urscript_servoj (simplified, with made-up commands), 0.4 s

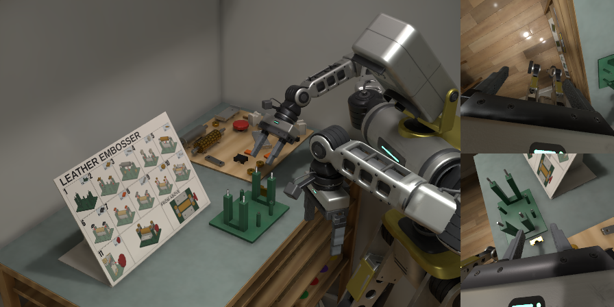R joints 76 129 -92 141 102 -32 -23, 291 -367 125, 64 29 -71, 41 -91 -1, 52. L joints 123 45 -97 111 -62 97 -113, 369 165 264, 0 0 -100, 0 -100 0, 110. Torso joints 414. Base. Camera 862 1045 1045, -27 -81 -51, -95 32 -1
right: servoj([1.3234, 2.2593, -1.6043, 2.4589, 1.7838, -0.5576, -0.3938])
right: rq_move(134)
left: servoj([2.1401, 0.7876, -1.6846, 1.9439, -1.0907, 1.6960, -1.9760])
left: rq_move(0)
set_torso([0.414])
set_base([0.000, 0.000, 0.0000])

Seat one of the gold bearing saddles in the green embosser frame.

right: servoj([1.5645, 2.2695, -1.9770, 2.3266, 2.0975, -0.6003, -1.0730])
left: servoj([2.1417, 0.7877, -1.6838, 1.9427, -1.0897, 1.6977, -1.9767])
set_torso([0.413])
set_base([0.000, 0.000, -0.0001])
